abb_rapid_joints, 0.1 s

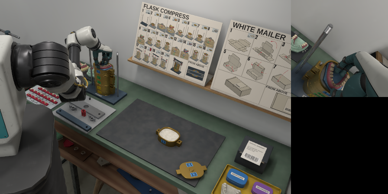R joints 39 6 68 -20 -78 39, 613 -353 189, -2 -2 -100, 73 -68 0, 34, tips 14 21 124, 25 70 125, 7 70 125, -10 41 60, -22 40 55. Torso joints 452. Base. Camera -678 -283 934, 78 -19 -59, -20 -98 5
MoveAbsJ [38.6,5.9,67.6,-19.9,-78.4,39.2], vmax, fine, tool0;
g_MoveTo 33.9;
Set_thumb [14.4,21.1,124.2];
Set_index [24.8,69.6,125.0];
Set_middle [6.6,70.5,125.0];
Set_ring [-9.7,41.0,59.9];
Set_little [-21.8,39.8,54.9];
Set_torso [451.5];
Set_base [0.0,0.0,0.0];

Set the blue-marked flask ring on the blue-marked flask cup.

MoveAbsJ [38.7,6.0,68.4,-19.8,-79.3,38.8], vmax, fine, tool0;
g_MoveTo 27.9;
Set_thumb [15.4,25.3,124.3];
Set_index [23.8,67.6,125.0];
Set_middle [6.6,68.2,125.0];
Set_ring [-9.7,40.4,64.0];
Set_little [-21.8,39.7,56.9];
